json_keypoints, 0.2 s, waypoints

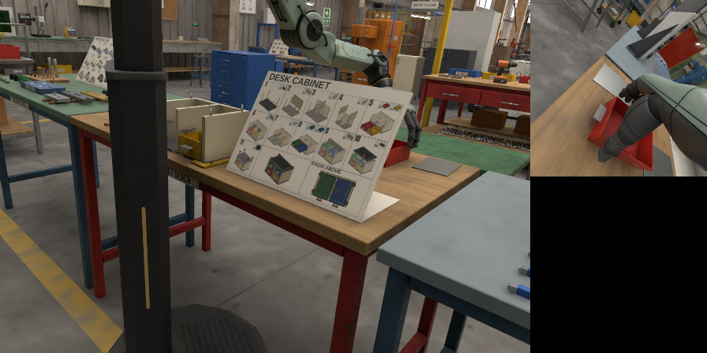R 690 71 922, -11 -7 -99, 44 -90 1, 115, tips 20 -13 147, 27 125 149, 5 125 150, -16 127 145. Base. Camera -158 -1002 1233, 33 88 -34, 94 -33 6
{"arm": {"points": [703.2, 78.8, 1040.8, 660.5, 131.6, 921.0, 720.2, 10.3, 922.5], "thumb": [19.5, -13.2, 147.4], "index": [27.3, 125.4, 149.0], "middle": [4.7, 125.2, 150.4], "ring": [-16.4, 126.5, 145.4]}, "base": [0.0, 0.0, 0.000]}

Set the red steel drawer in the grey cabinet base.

{"arm": {"points": [702.4, 77.9, 1023.7, 660.1, 130.8, 903.8, 719.8, 9.5, 905.4], "thumb": [19.6, -13.2, 147.6], "index": [27.1, 125.0, 149.4], "middle": [4.7, 124.9, 150.4], "ring": [-16.4, 126.2, 145.3]}, "base": [0.2, 0.0, -0.001]}
